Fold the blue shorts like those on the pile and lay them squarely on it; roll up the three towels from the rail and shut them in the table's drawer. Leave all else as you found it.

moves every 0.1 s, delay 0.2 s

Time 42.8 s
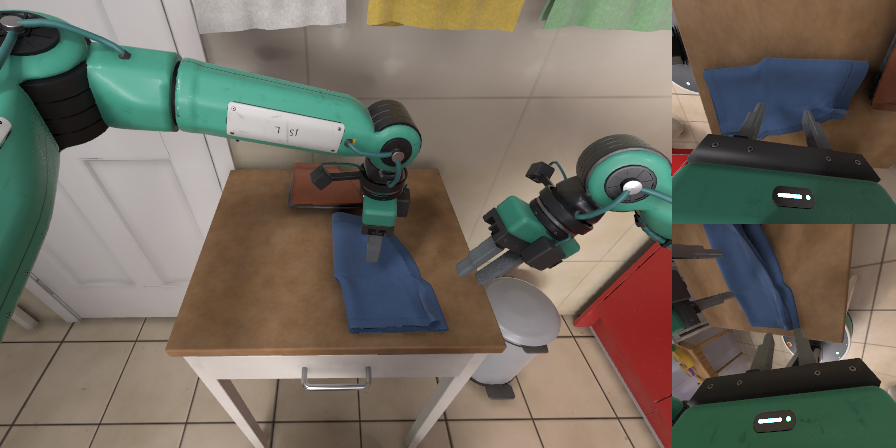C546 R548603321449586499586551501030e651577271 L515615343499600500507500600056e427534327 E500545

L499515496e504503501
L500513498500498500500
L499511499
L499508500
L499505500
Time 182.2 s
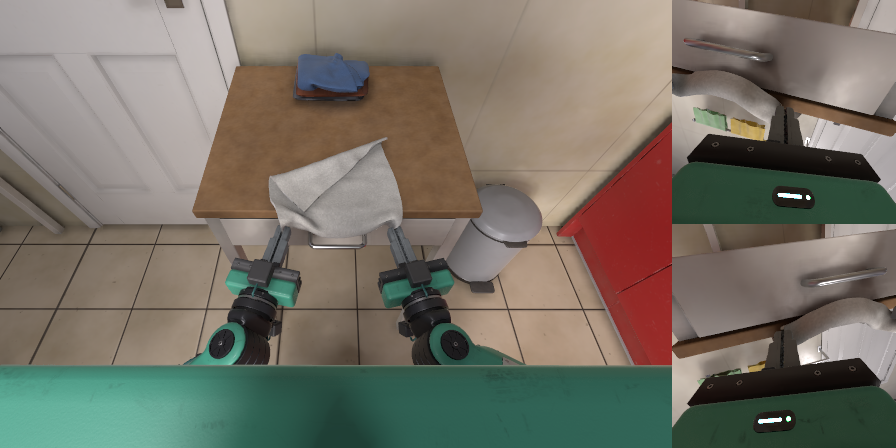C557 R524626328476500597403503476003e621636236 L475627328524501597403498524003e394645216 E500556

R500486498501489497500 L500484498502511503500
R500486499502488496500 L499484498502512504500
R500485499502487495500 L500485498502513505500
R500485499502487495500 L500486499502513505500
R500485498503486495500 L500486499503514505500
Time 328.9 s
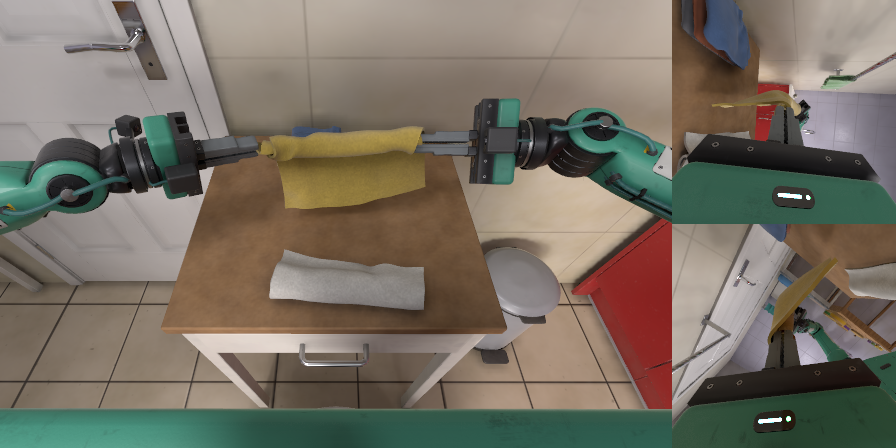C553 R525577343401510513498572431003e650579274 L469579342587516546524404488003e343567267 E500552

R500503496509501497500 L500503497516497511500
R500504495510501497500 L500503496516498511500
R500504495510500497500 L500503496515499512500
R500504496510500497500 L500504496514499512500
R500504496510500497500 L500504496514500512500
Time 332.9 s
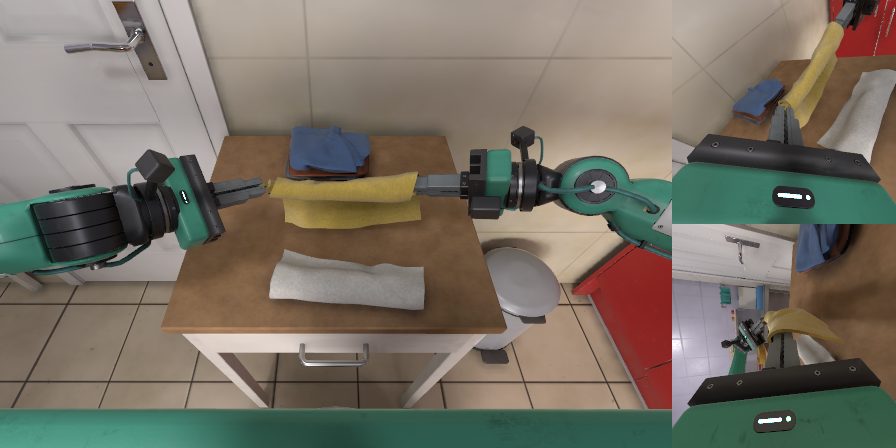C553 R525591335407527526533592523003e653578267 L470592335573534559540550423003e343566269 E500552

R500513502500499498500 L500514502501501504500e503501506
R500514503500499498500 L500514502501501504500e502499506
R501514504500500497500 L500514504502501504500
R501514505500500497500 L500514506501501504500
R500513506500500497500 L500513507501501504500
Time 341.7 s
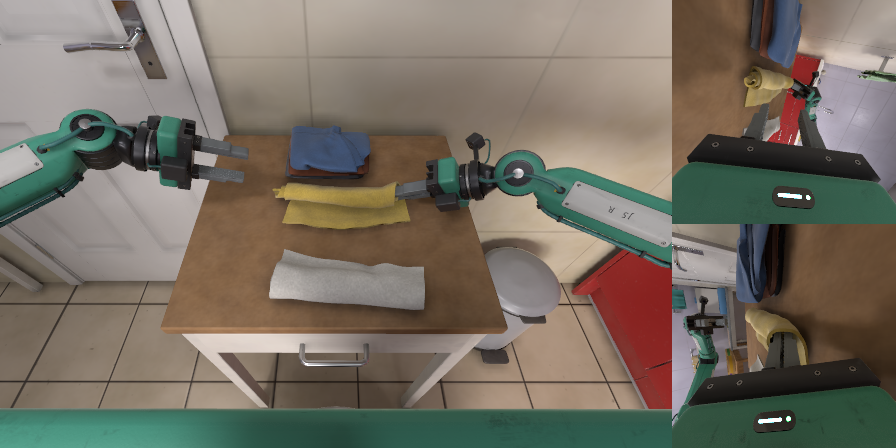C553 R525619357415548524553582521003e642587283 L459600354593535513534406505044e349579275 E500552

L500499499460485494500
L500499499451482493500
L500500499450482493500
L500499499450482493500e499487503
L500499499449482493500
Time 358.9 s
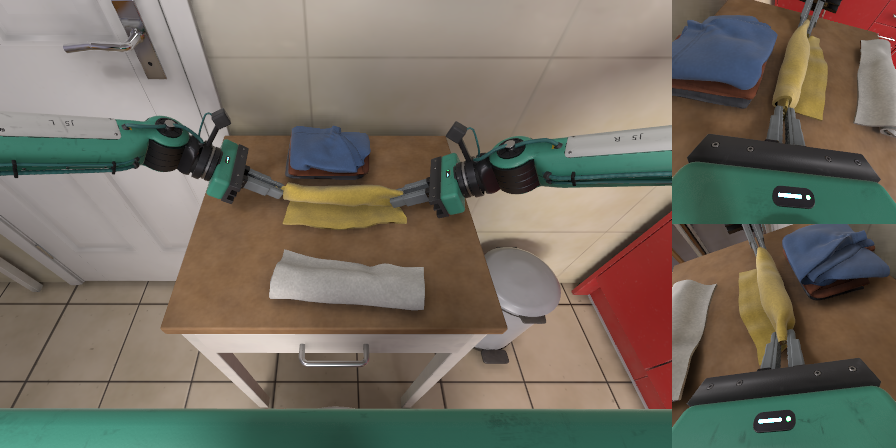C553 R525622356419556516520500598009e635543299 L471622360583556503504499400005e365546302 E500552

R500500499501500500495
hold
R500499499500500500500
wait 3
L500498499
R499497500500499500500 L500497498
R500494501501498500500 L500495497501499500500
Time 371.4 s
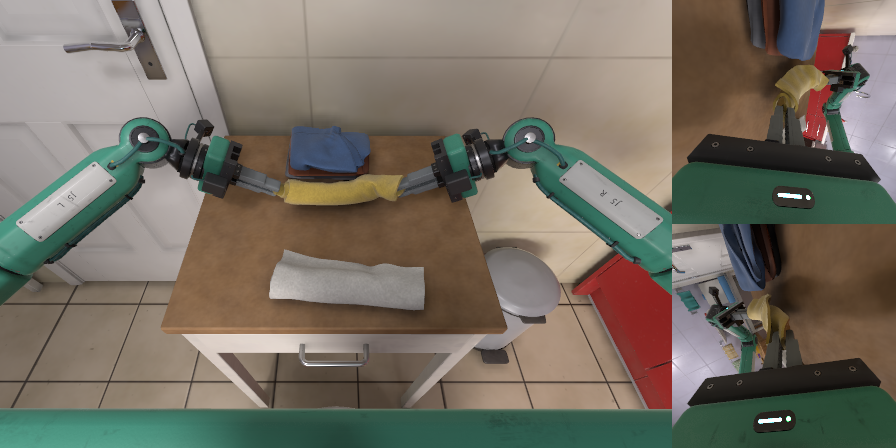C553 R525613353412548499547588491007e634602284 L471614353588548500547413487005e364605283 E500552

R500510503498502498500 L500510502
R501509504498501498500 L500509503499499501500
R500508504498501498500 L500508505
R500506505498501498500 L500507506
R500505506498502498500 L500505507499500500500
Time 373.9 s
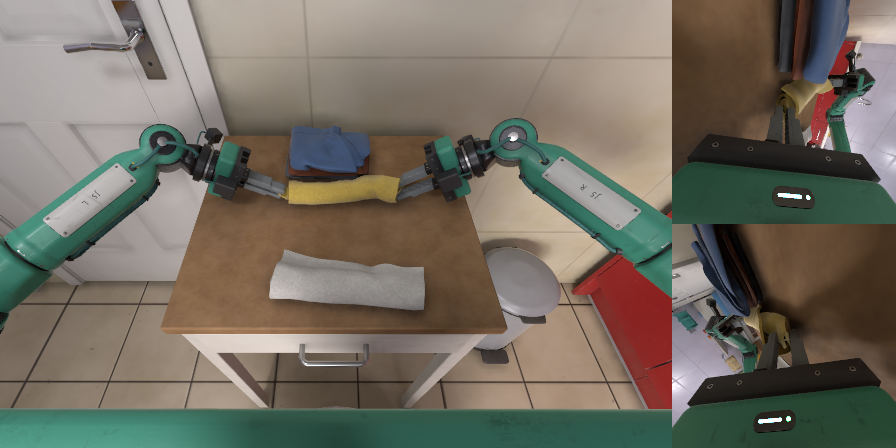C553 R526620360415553499552583480018e631602288 L471622360588548500548413492005e369607286 E500552

R510497499
R511497499
R512496499500501500500
R514495499499501500500
R516494499498501500500
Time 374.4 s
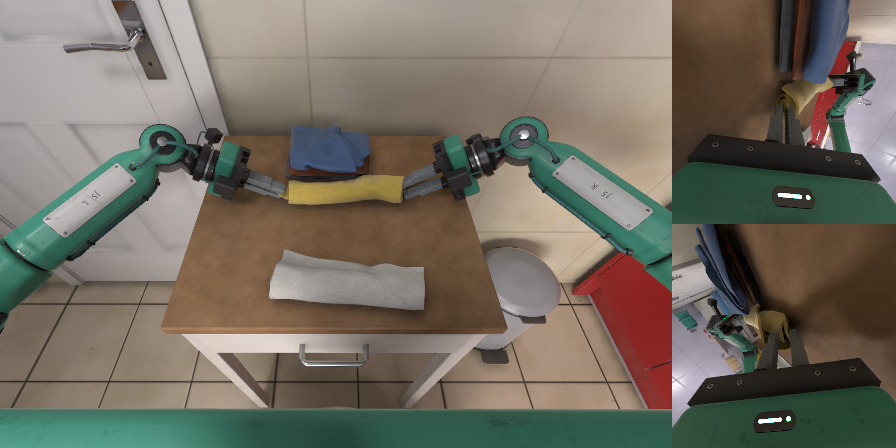C553 R531619360415553500552583479018e634600285 L471622360588548500548413492005e369607286 E500552

R516494499498501500500
R510496499
R504498499
hold
hold
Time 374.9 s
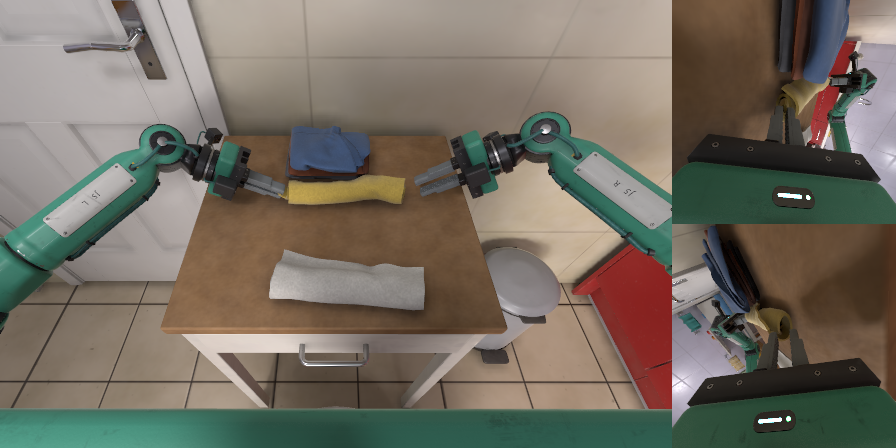C553 R538617360415553500551582476018e637598283 L471622360587548500548413492005e368607286 E500552

L501499500499499501511
L502498499498499501500
L502498499498499501500
L501498499499499501500
L499498499499499501500
L498498499499499501500
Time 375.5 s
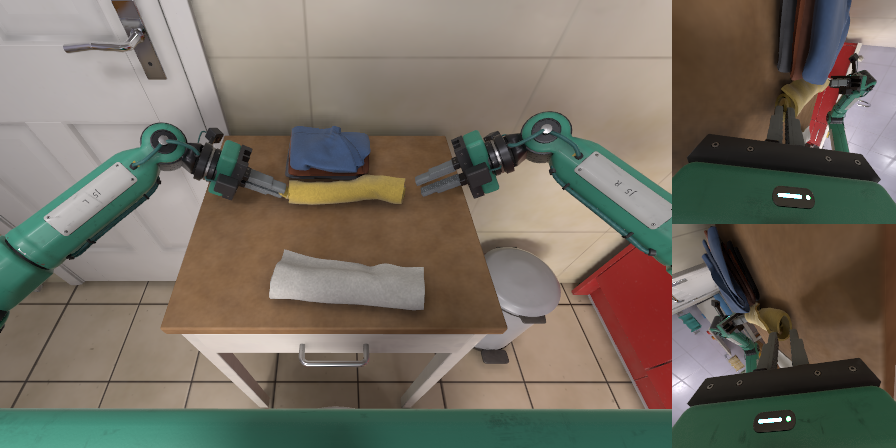C553 R538617360415553500552582477018e637598283 L472622360587549500549413495005e369607287 E500552

L497498499
L495498499499500500500
L493497499
L492496499
L490496499
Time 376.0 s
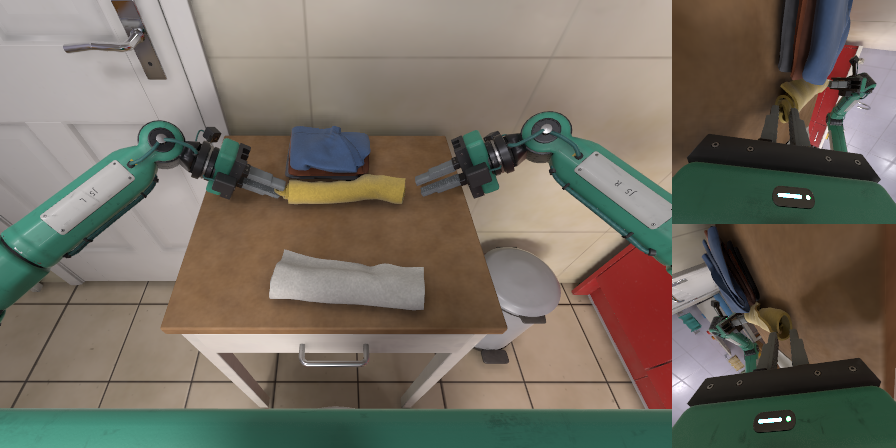C553 R538617360415553500552582477018e637598283 L470621360587550500550413497016e368606286 E500552

L488496499
L486495499499499500500
L485494499498498500500
L483493498496498500500
L483493498495498500500
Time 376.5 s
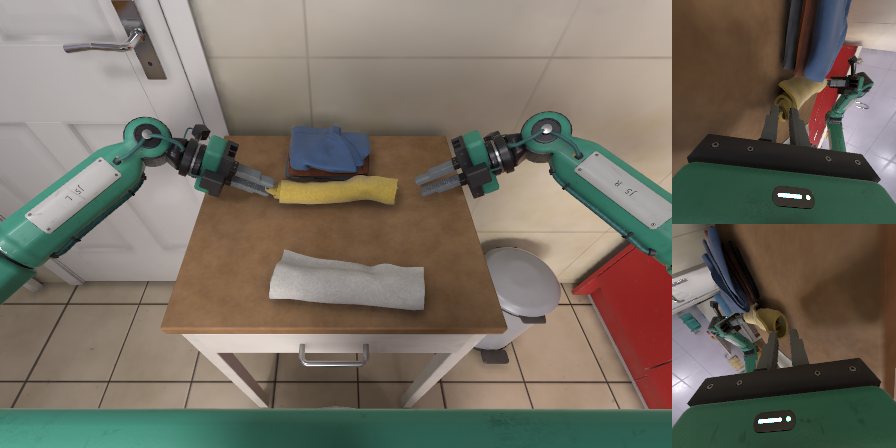C553 R538617360415553500552582477018e637598283 L464619360587550500550413498016e364604284 E500552

L488495499
R500499499 L496498499499499500500
hold
L500499499
hold
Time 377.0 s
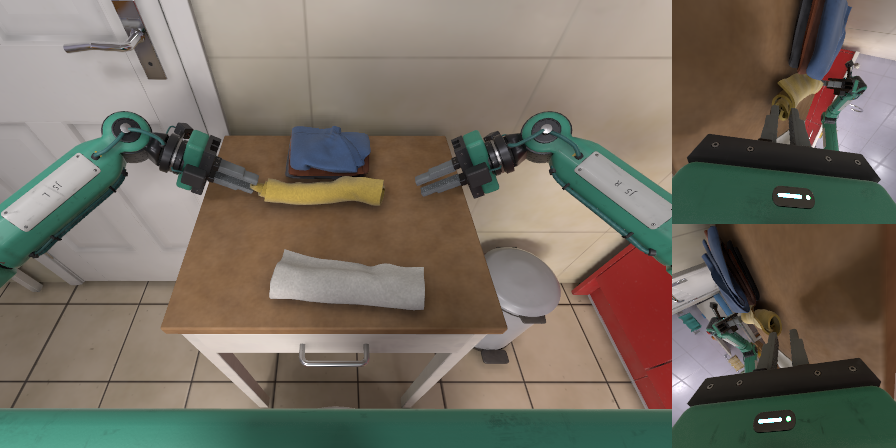C553 R538617360415553500552582477018e637598283 L459617360587550500550413504016e362602282 E500552

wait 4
L501499499500500500528
L501500499
hold
L500500500
hold
L499499499
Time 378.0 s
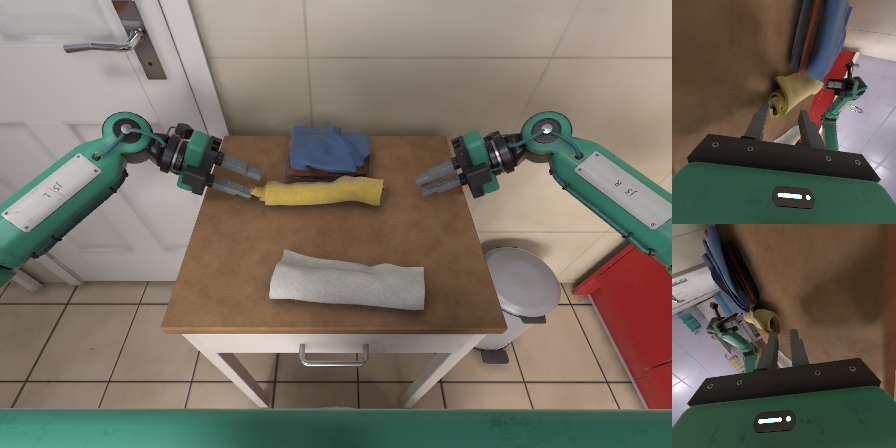C553 R538617360415553500552582477018e637598283 L459618360587550500550413504044e362602282 E500552

L495499499
L492499499
L489498499
L487497499
L486495499499500499500
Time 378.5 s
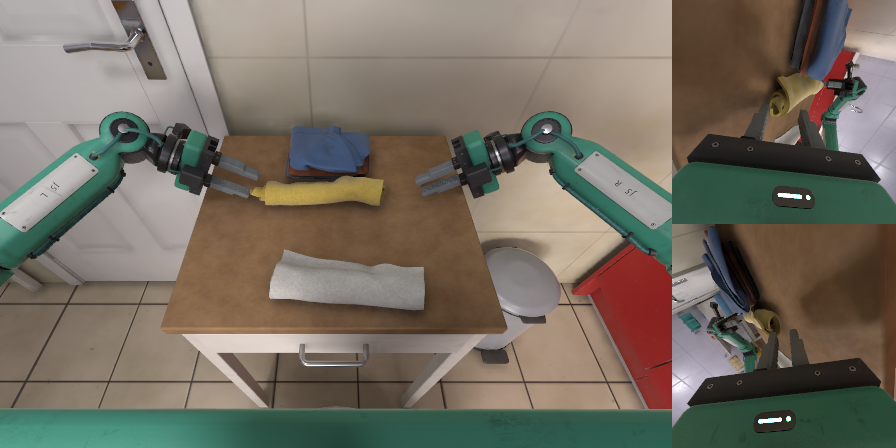C553 R538617360415553500552582477018e637598283 L457618360587550500550413504044e362602282 E500552

L486494499498499499500
L486492498497498498500
L487491498496497497500
L491494498497498498500
hold
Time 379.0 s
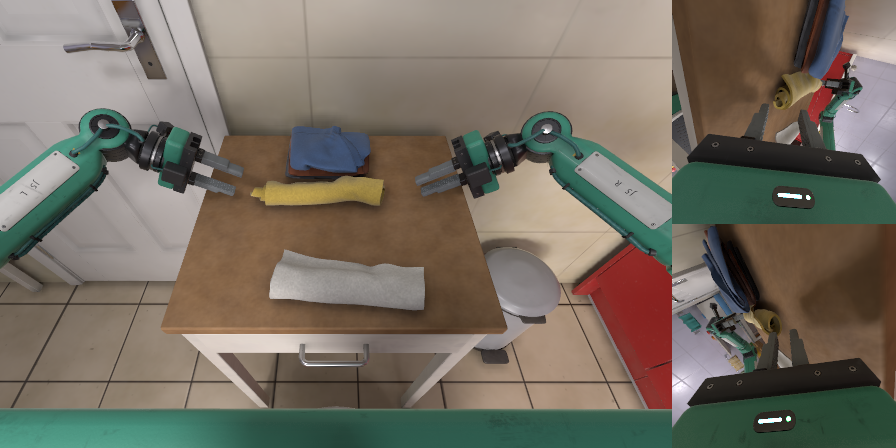C553 R538617360415553500552582477018e637598283 L450615360587549500548413507044e359600279 E500552

hold
hold
hold
R501498498498501501504 L500498499498499500478
R502496498497502501500 L499496498497498499500
R504493496495504502500 L498494495494497498500
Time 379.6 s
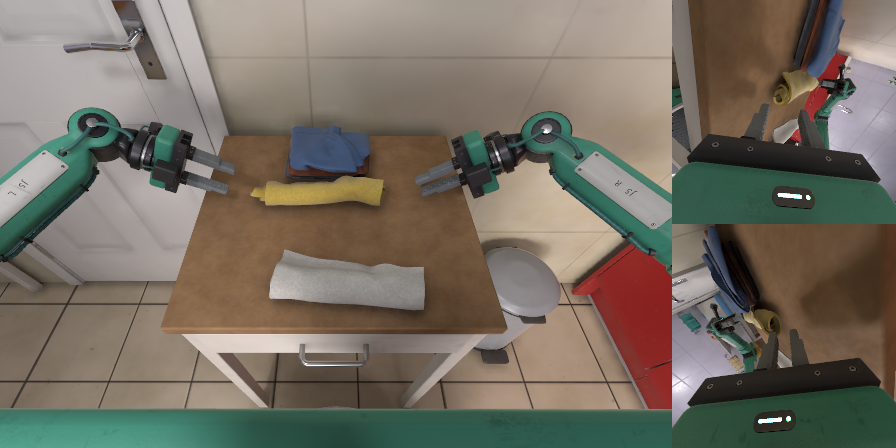C553 R538617360415553500551582475022e637598283 L448614360588547501547412512038e358599277 E500552

R506490494493505503500 L498493493492496498500
R507488492490506503500 L497491492489494498500
R508488492488507503500 L497491491487493497500
R508488491488508504500 L497491490487493497500e492492492
R508488489488508504500 L498491489486493497500e492491492
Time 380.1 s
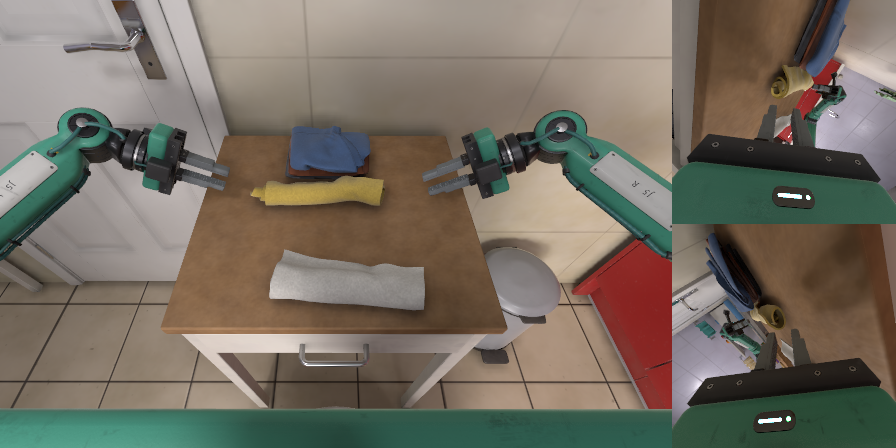C553 R541613358413549500545580461022e640597280 L447611357590544501542414527022e356598275 E500552

R508489488488507504500 L498491489486493497500
R508490488487507503500 L499493488486493497500
R508492488487507503500 L499495488486493498500
R508493487487507503500 L499496488485493498500
R507496486487507503500 L499497487485493498500
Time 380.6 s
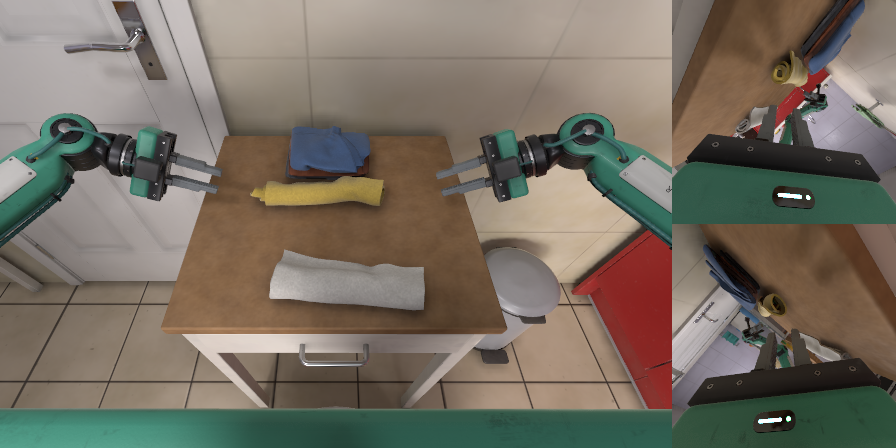C553 R546607352410544502532569436022e646592273 L446607351592540503531423556022e350593269 E500552

R507497486487507503500 L500497487485493498500
R506498485487507503500 L500498486485493498500
R506498484486507503500 L501499486485493498500
R507499483486507503500 L501500485484493498500
R507500482486507503500 L502500484484493498500
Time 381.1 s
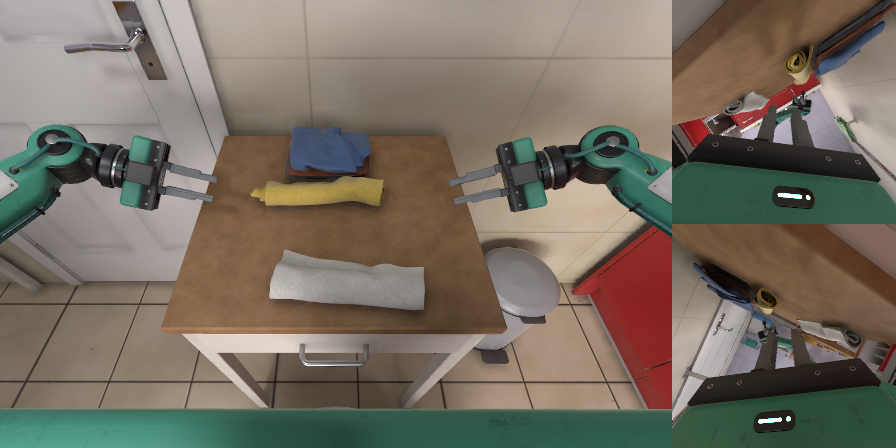C553 R549606346408540504521555419022e650589266 L446606346593537504521439576022e347590265 E500552

R506499482486506503500 L503500483484493498500
R505499481486506503500 L503500483484493498500
R506500480486506502500 L504501483483493498500
R506501477485507502500 L504501482483493498500
R506500477485507502500 L505501481483493498500
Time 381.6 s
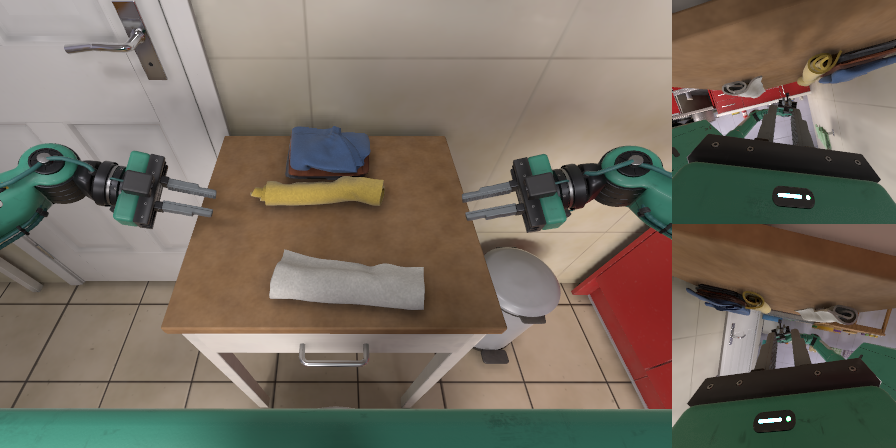C553 R552606335407536505507530405022e656581255 L447607337593535506507467594022e343584257 E500552

R505500477485506503500 L505502480483493499500
R505501479486505502500 L506502482485494499500
R504501481488505502500 L505502485487495499500
R502500486492503501500 L503502489490496499500
R501500491495502501500 L502501492494498499500
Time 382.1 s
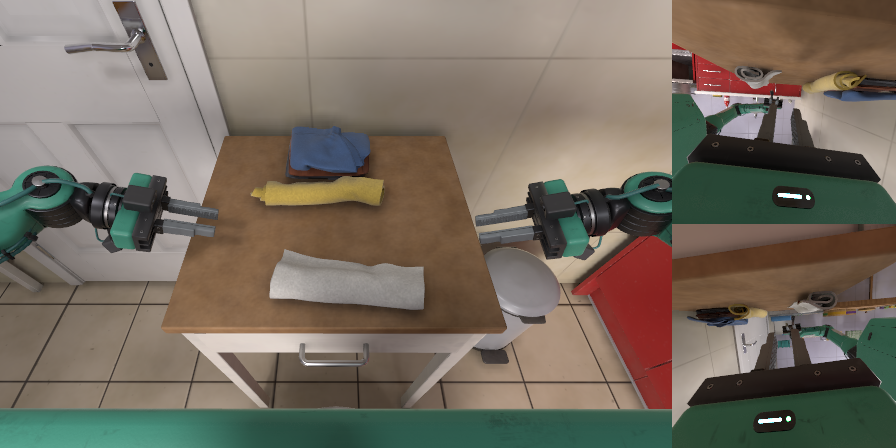C553 R555607326406535506496507400022e659573247 L450608329594534507496492600022e341580253 E500552

R501500496
hold
R500499499 L500499499500500500500
hold
B499500500
B490500500
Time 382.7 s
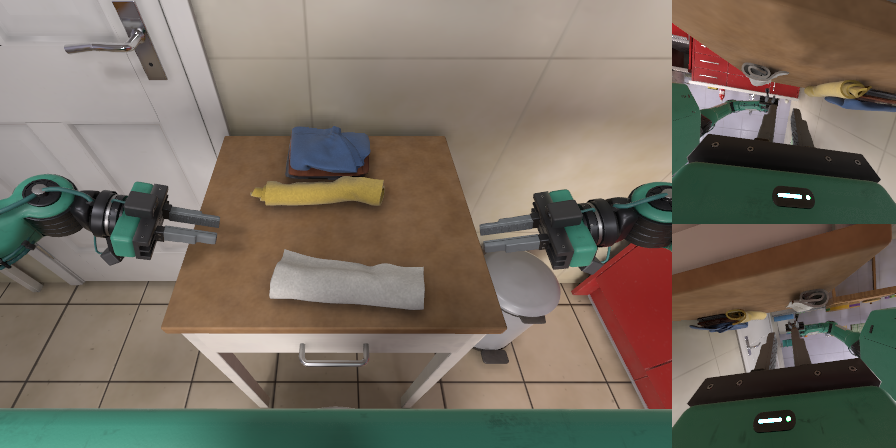C553 R556607323406534506493500400022e660569244 L451608326594534507493500600022e340579251 E500552

B475500500
B461500500
B454500500
B457500500
B467500500
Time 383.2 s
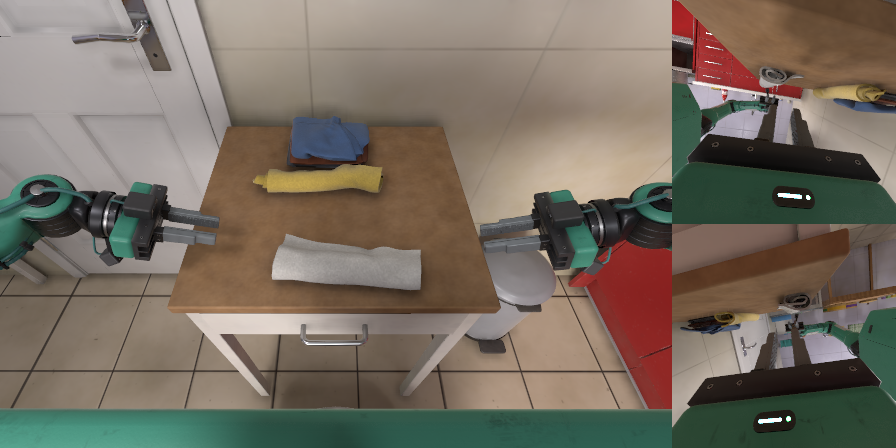C553 R556607322406534506493500400022e660569244 L451608326594534507493500600022e340578251 E500552

B483500500
hold
hold
hold
hold
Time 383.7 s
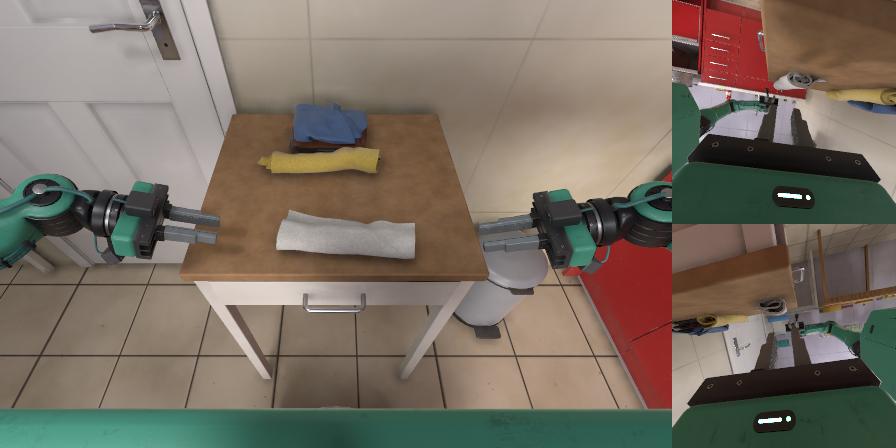C553 R556607323406534506493500400022e660570244 L451608327594534507493500600022e340579252 E500552

hold
hold
hold
hold
hold
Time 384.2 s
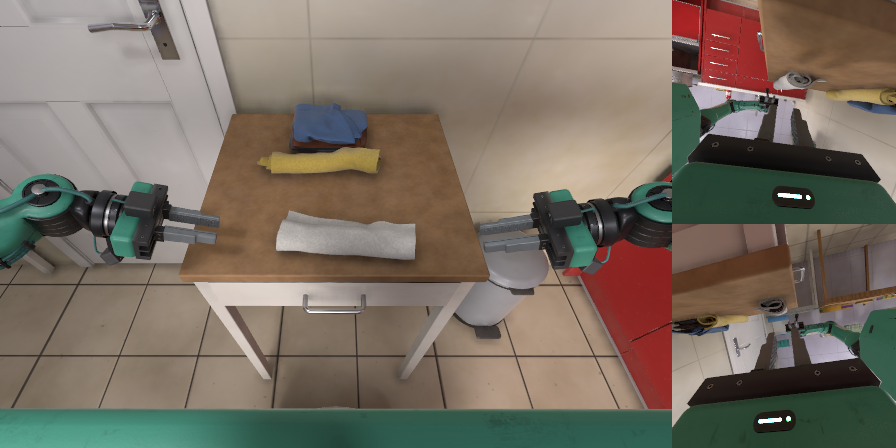C553 R556607323406534506493500400022e660569244 L451608326594534507493500600022e340579251 E500552

R499499500502499500496 L501499500502501500494
R499499502504498499500 L502498502504501501500
R498500505508497498500 L505497506507503502500
R497500507511496498500 L507496508510504503500
R496500509514494498500 L509497510513505503500
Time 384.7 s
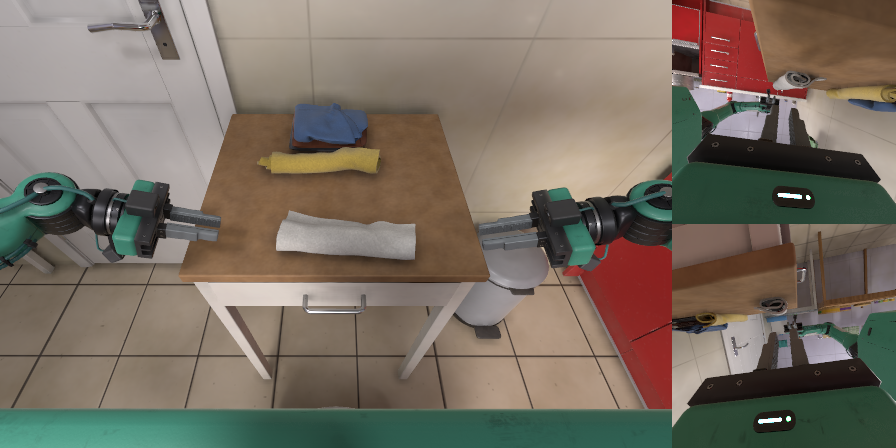C553 R555607323406534506495504400018e660570245 L451608327594535507494496600016e341579252 E500552

R495500509516493497500 L509497511514506503500
R495500509517493497500 L510496511515507504500
R495500510517493497500 L511497511516507504500
R495500509516492497500 L511498511515507503500
R494500508516492497500 L511498510515507503500
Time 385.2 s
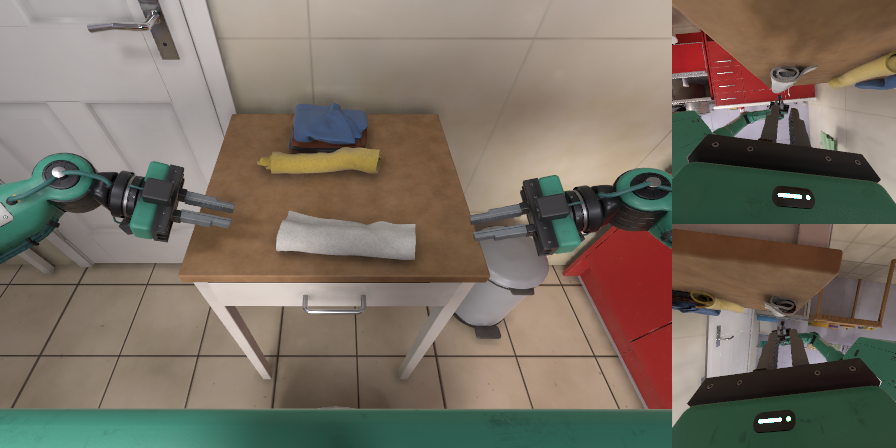C553 R553608328407537505507531405018e658576249 L456606333592539505506472596016e344585259 E500552

R494501508516493497500 L511498509515507503500
R495501507516493497500 L511498508515507503500
R495501506515493497500 L511499508515508503500
R494501506515492498500 L512499508515508503500
R494501506515492498500 L512499507515508503500
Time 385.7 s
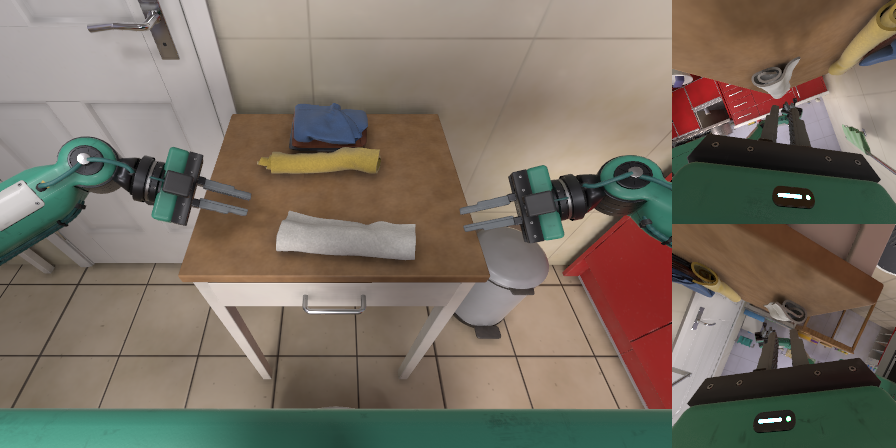C553 R550608333409541504522556420018e655583255 L462606338590543504520448583016e349590268 E500552

R495502505515492498500 L512499507515508503500
R494502504515493498500 L512500507515508503500
R494503505515493498500 L512502506514508503500
R494503504514492498500 L512503506514508502500
R494504504514492498500 L513503506515509502500e511505514
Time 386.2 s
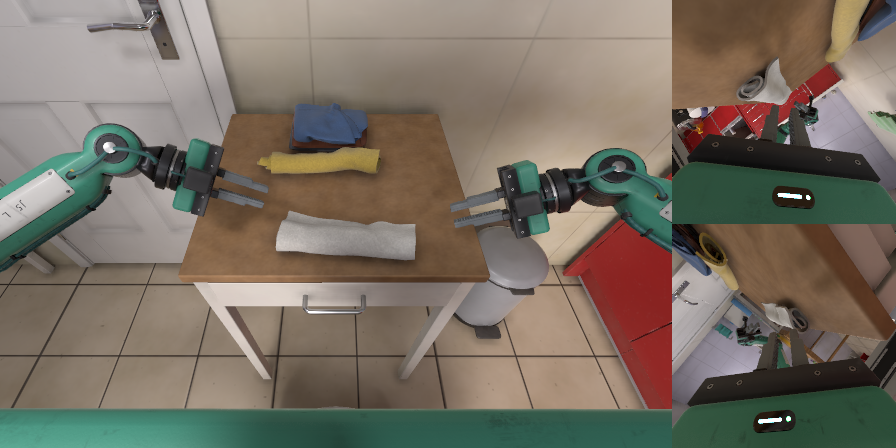C553 R547610336410543503534574442018e653588259 L469606343588547503535430563016e354595276 E500552

R494506504514492498500 L513505506515509502500
R494506504514492498500 L513506505514508502500
R494507503514493498500e494507509 L513508504514508502500
R494507503513493498500 L513507505515509502500
R494508502513492498500 L513508504515509502500
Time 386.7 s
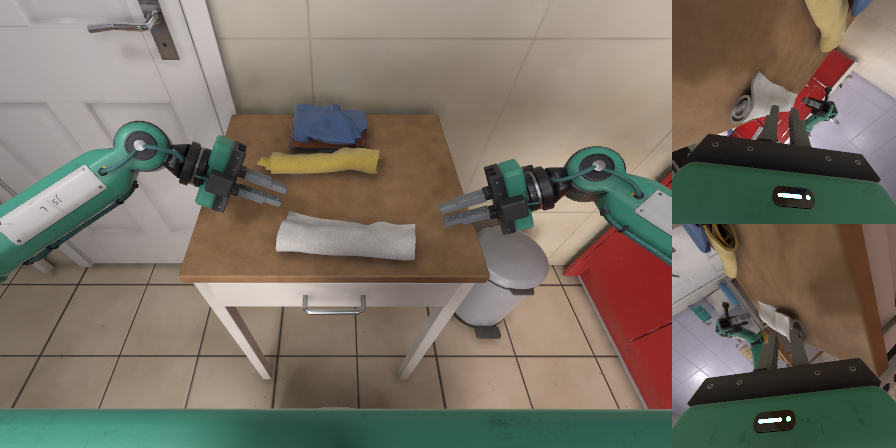C553 R544613339411546501543585471018e649594264 L476610346587550502547418533016e361599284 E500552

R493508502513492498500 L513508504514509502500
R494507501512493499500 L512508503512508502500
R495506501510494499500 L511507502511507501500
R497505500507496499500 L507505501508505501500
R498503500504498499500 L504503500505503501500
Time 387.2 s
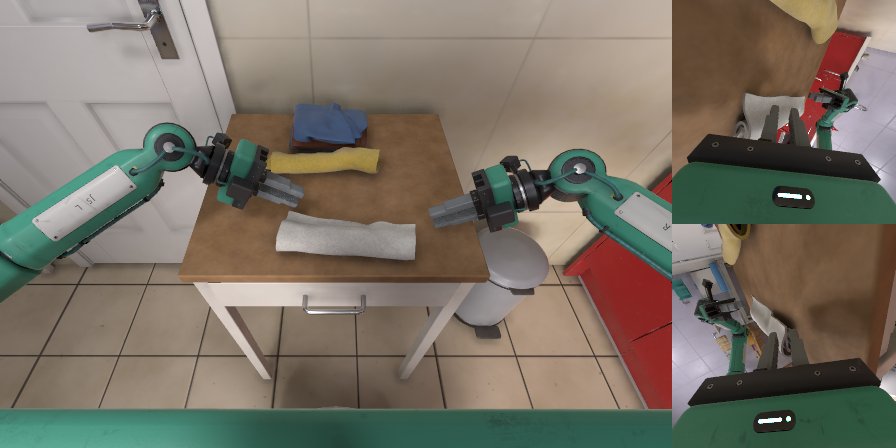C553 R540618340412548500548588496018e646598266 L483614348585552500552415506016e367603289 E500552

R498500499502499500500
R499499499 L501500499
hold
hold
R499500498
R498501497
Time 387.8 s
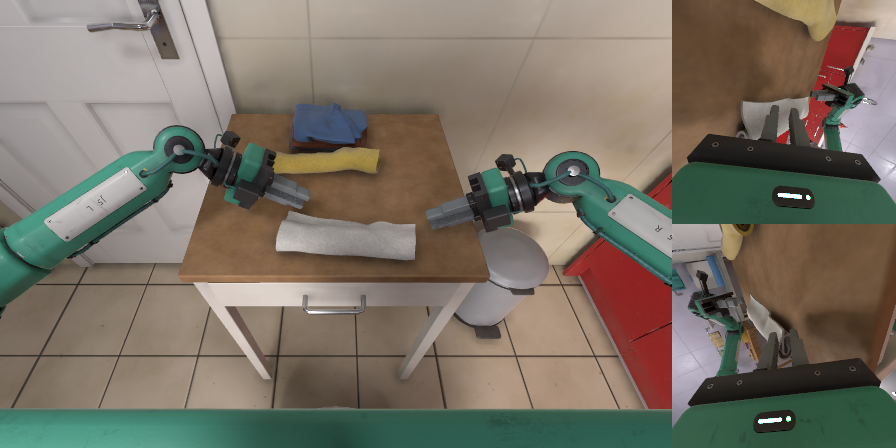C553 R540618340412548500548588500018e645599267 L484615349585553500553415500016e368604289 E500552

R496503496
R494504495
R493503495
R492502496
R491501497
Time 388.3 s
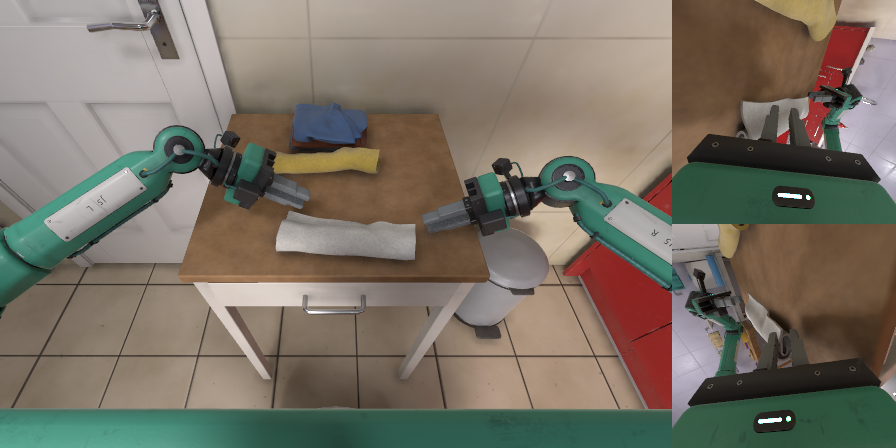C553 R538620339412548500548588500018e645599266 L484615349585553500553415500016e368604289 E500552

R490500497
R490499498
R490499498
R492499499
R495499499
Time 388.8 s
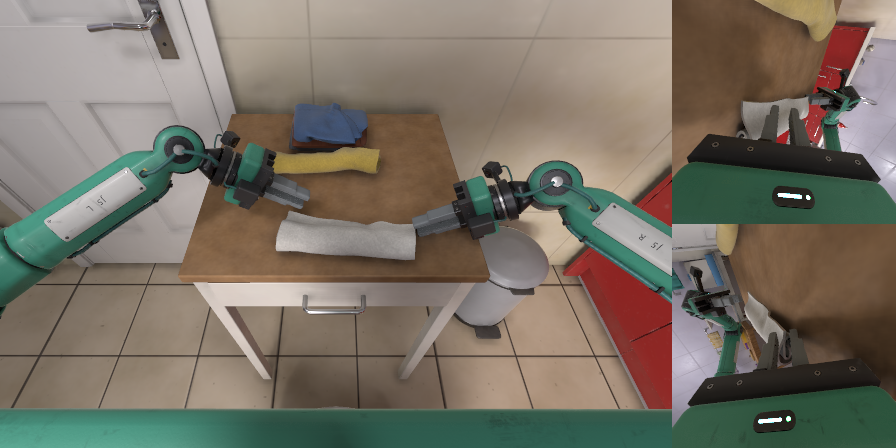C553 R533621338412548500548588500018e644601268 L484615349585553500553415501016e368604289 E500552

hold
hold
hold
R500499499500500500482 L500501499
L499502498
L499504498
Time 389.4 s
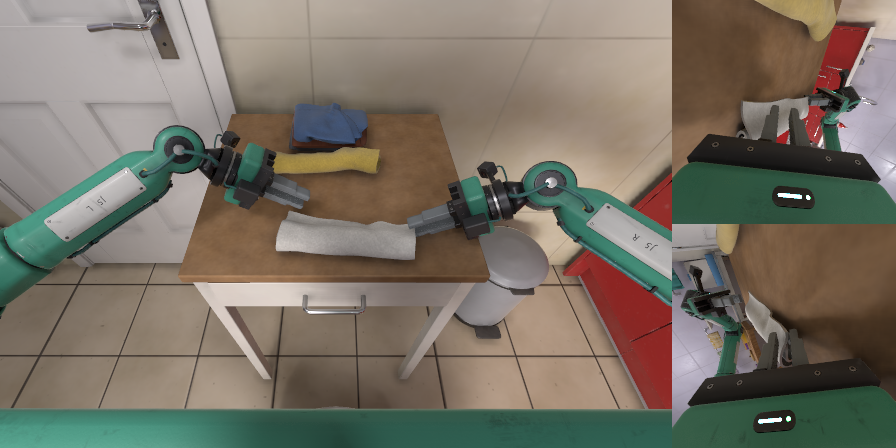C553 R532621338412548500548588500012e643602269 L484616349585553500553415500016e368604289 E500552

L499506498
L500507498
L500507498
L500505498
L500503498
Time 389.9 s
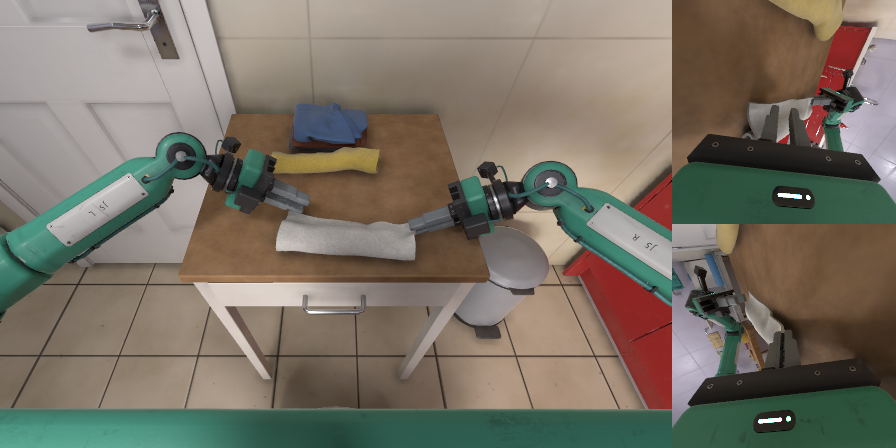C553 R532621338412548500548588500004e643602269 L484619348585553500553415500016e368605288 E500552

L500501499
hold
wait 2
L500500499
L500501499
L499503499
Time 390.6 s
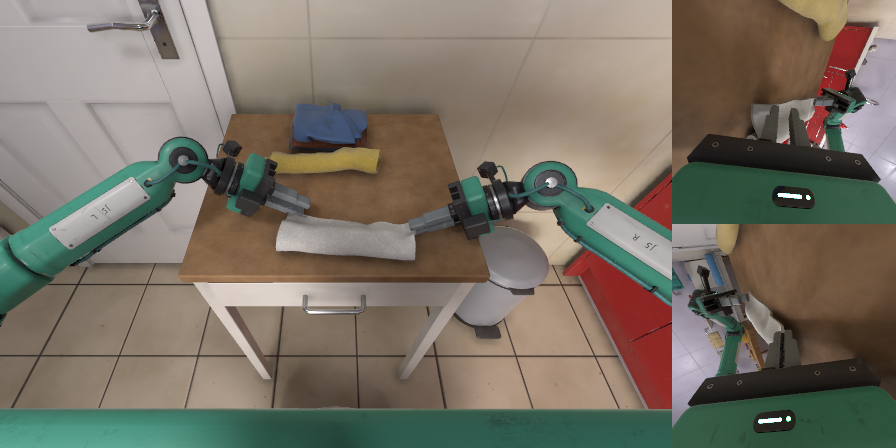C553 R532621338412548500548588500004e643602269 L484620348585553500553415501016e368605288 E500552

L499503499
L500502499
L500502499
L500502499
L499502499
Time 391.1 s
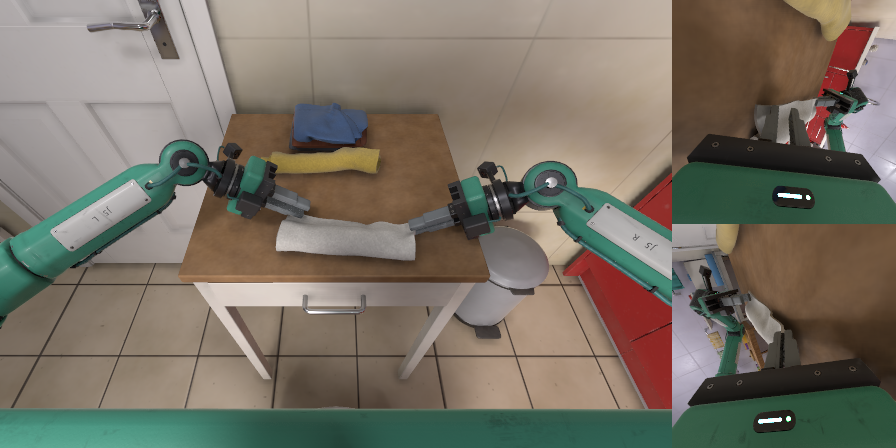C553 R532620338412548500548588500004e643602269 L484622348585553500553415500016e369606287 E500552

L500501499
L500501499
L500502499
L500503499
hold
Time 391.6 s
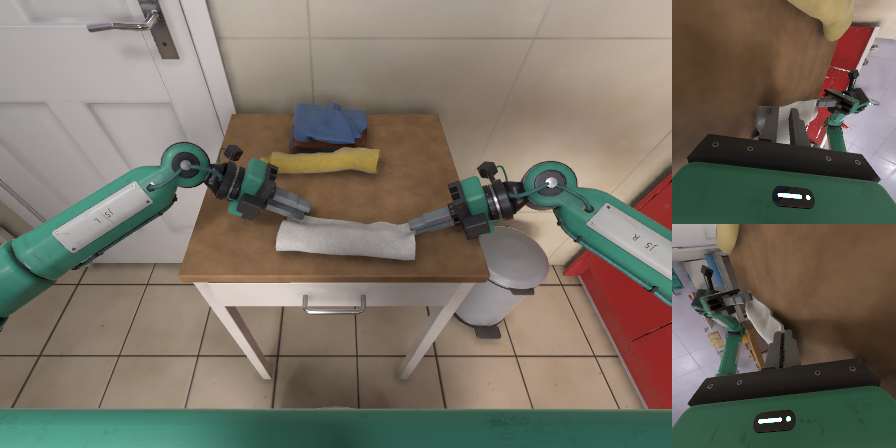C553 R532621338412548500548588500004e643602269 L484623348585553500553415500016e369606287 E500552

L500499499
hold
hold
hold
hold
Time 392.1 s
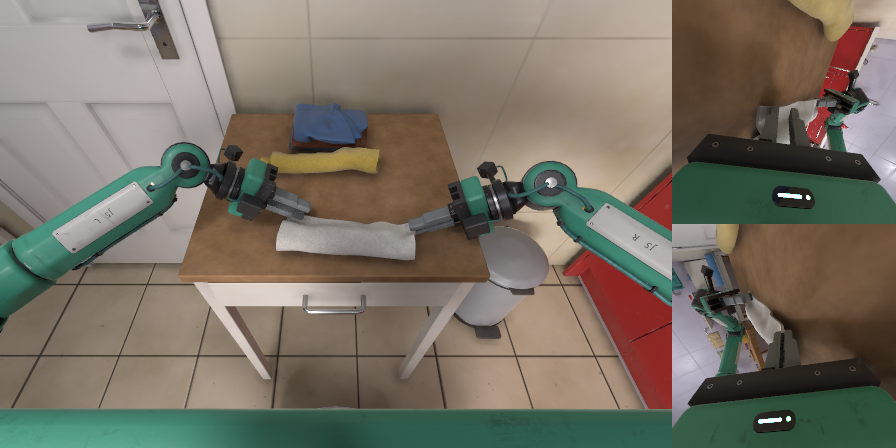C553 R532621338412548500548588500004e643602269 L484623348585553500553415501016e369607287 E500552

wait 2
L499501499
R497499499 L497501500
R493499500 L493501500
R487499501 L487500500
R481499502 L481500499
R476499503 L475500500
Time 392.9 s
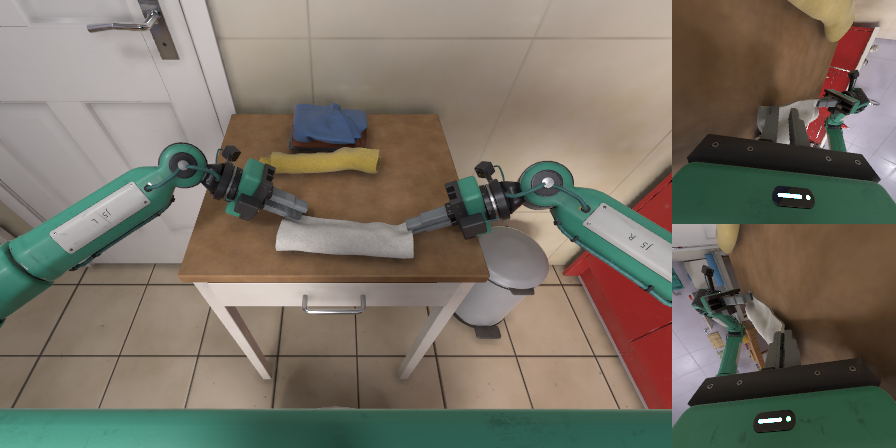C553 R530620338412548500548588500004e642602270 L482623348585553500553415501015e368606287 E500552

R473498504 L472500500
R471498504 L470501500
R470499504 L469501500
R470499504 L469500500501501500500
R472499504 L471500500
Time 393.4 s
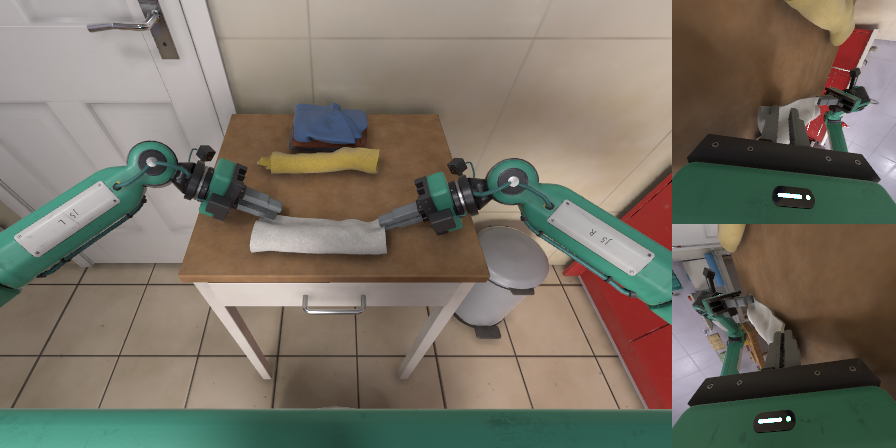C553 R517620340412548499548588500003e635607278 L469623348585553500553415501015e362604280 E500552

R482499503 L481500500
R494499501
R500499499
hold
hold
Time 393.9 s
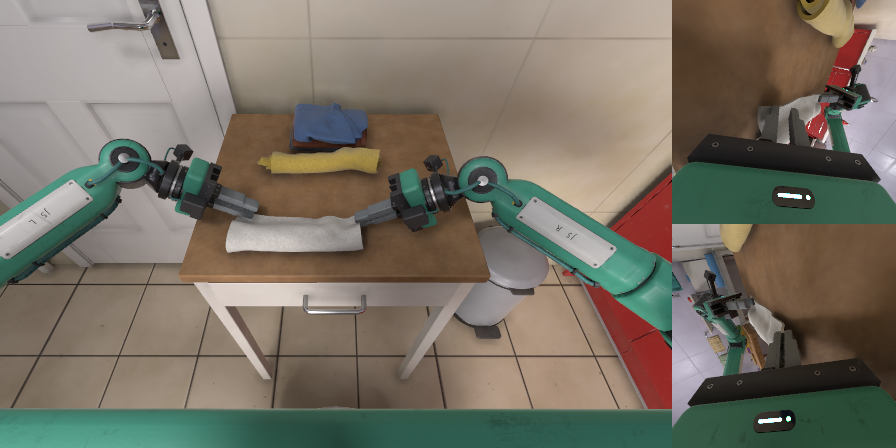C553 R507620342412548500548588500003e628610285 L460623348585553500553415500016e357601275 E500552

hold
R501499499
hold
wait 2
R491499501 L491501499
R481499503 L481501499
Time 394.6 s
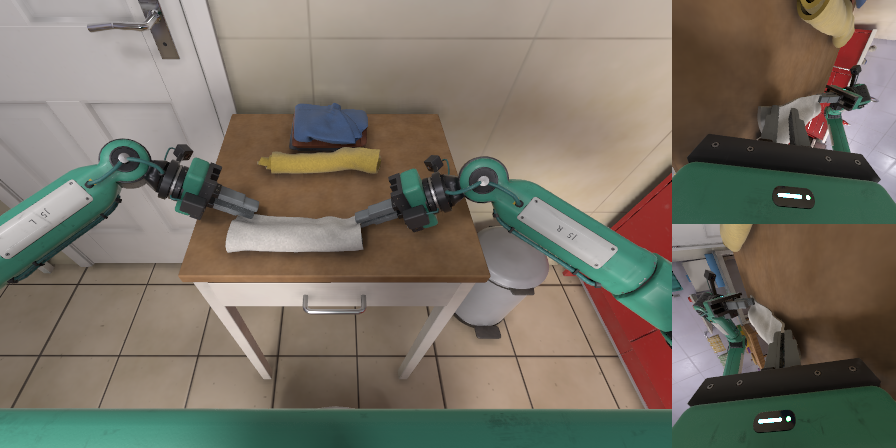C553 R507620342412548500548588500003e628610285 L460623348585553500553415500016e357601275 E500552

R474499504 L473500500
R473499504 L471500500
R473498504 L471501500
R473498504 L472500500
R474498504 L474500500
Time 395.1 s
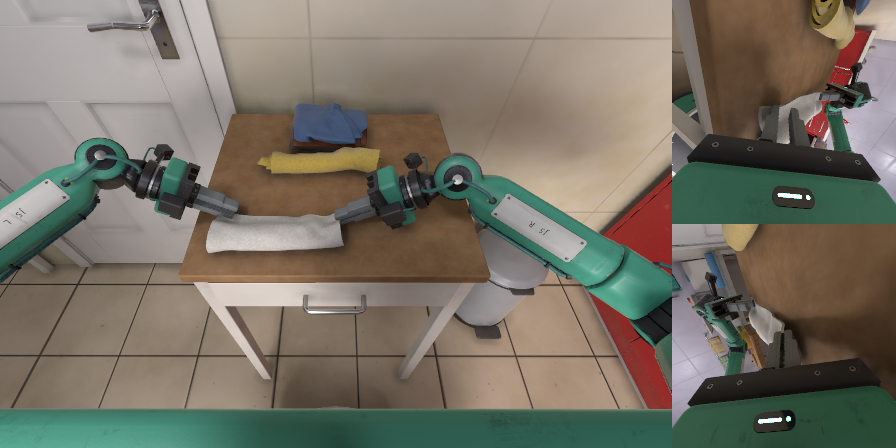C553 R495620344412548499548588500003e619613292 L447623349585553500553415500015e353598269 E500552

R477499503 L476501500
R481499502 L480500500
R486499502 L484500499
R492499500 L491500499
Le499497501
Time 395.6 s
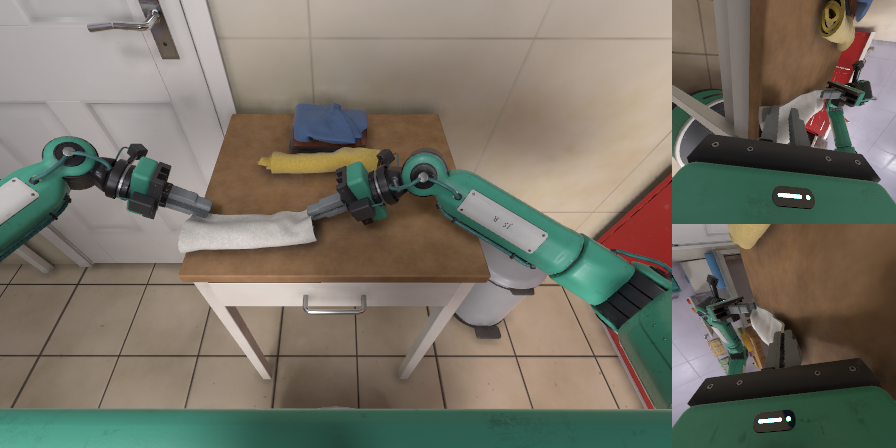C553 R484619345412548499548588500003e610614299 L436623349585553500553415500016e350595265 E500552

hold
hold
L500499499500500500505
L500497499
L499495500499499500500
